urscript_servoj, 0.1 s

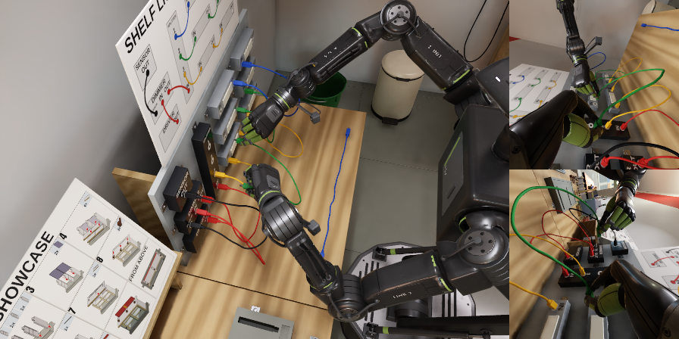R joints 122 25 -134 86 39 8 33, 639 -24 203, 71 18 -68, 0 97 26, 2, tips 18 34 124, 16 56 126, 6 45 62, -10 43 55, -22 42 50. L joints 51 18 -4 101 65 -90 -63, 571 139 231, 66 -21 -72, 0 96 -28, 2, tips 15 -34 124, 16 -57 125, 7 -45 62, -10 -43 55, -22 -42 50. Torso joints 347. Base. Camera 365 675 1066, 20 -56 -80, -96 -28 -5
servoj([2.1241, 0.4291, -2.3371, 1.5048, 0.6797, 0.1444, 0.5718]) # right
rq_move(250) # right
set_thumb([0.018, 0.034, 0.124]) # right
set_index([0.016, 0.056, 0.126]) # right
set_middle([0.006, 0.045, 0.062]) # right
set_ring([-0.010, 0.043, 0.055]) # right
set_little([-0.022, 0.042, 0.050]) # right
servoj([0.8940, 0.3078, -0.0740, 1.7548, 1.1407, -1.5649, -1.1019]) # left
rq_move(251) # left
set_thumb([0.015, -0.034, 0.124]) # left
set_index([0.016, -0.057, 0.125]) # left
set_middle([0.007, -0.045, 0.062]) # left
set_ring([-0.010, -0.043, 0.055]) # left
set_little([-0.022, -0.042, 0.050]) # left
set_torso([0.347])
set_base([0.000, 0.000, 0.0000])

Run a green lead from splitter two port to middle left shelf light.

servoj([2.1216, 0.4330, -2.3358, 1.5067, 0.6780, 0.1435, 0.5692]) # right
rq_move(255) # right
set_thumb([0.020, 0.049, 0.119]) # right
set_index([0.018, 0.041, 0.120]) # right
set_ring([-0.010, 0.042, 0.056]) # right
servoj([0.8934, 0.3060, -0.0764, 1.7568, 1.1382, -1.5637, -1.0992]) # left
rq_move(255) # left
set_thumb([0.016, -0.047, 0.120]) # left
set_index([0.018, -0.043, 0.120]) # left
set_little([-0.022, -0.042, 0.051]) # left
set_base([0.000, 0.000, -0.0001])
